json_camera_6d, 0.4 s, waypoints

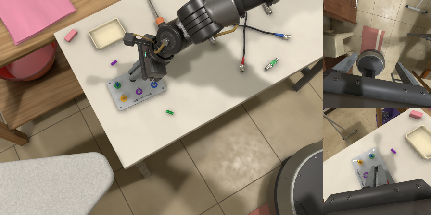R -78 -95 883, -55 34 76, -16 -94 31, 7. L 318 440 612, 2 30 95, -49 -82 28, 110. Camera 1671, -2 -30 -95
{"right": {"position": [-0.078, -0.095, 0.883], "rotation": [-0.822, -0.042, -0.568, -0.163, -0.938, 0.306], "gripper": 0.007}, "left": {"position": [0.318, 0.440, 0.612], "rotation": [-0.870, 0.476, -0.130, -0.493, -0.825, 0.277], "gripper": 0.110}}

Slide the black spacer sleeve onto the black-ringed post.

{"right": {"position": [-0.077, -0.091, 0.897], "rotation": [-0.821, -0.042, -0.569, -0.164, -0.938, 0.306], "gripper": 0.000}, "left": {"position": [0.318, 0.440, 0.612], "rotation": [-0.870, 0.477, -0.130, -0.493, -0.825, 0.277], "gripper": 0.110}}
